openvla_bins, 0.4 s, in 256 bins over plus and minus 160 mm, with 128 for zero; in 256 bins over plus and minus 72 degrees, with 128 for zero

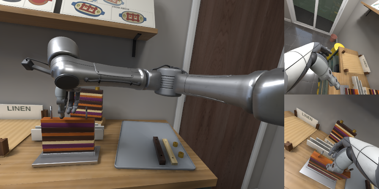R -289 65 500, -21 96 17, -21 -22 95, 31, tips 15 27 134, 26 74 136, 6 74 135, -11 75 131. L -371 -53 155, -18 39 90, 89 -33 31, 104, tips 9 10 133, 25 -112 135, 7 -113 135, -11 -113 131. Base. Camera 386, 9 -97 -21

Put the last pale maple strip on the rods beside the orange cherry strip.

165 90 134 129 115 125 72 128 129 128 128 128 128 128 127 128 128 127 128 128 128 128 128 128 128 255 128 128 128 128 128 128 128 128 128 128 128 128 128 128 128
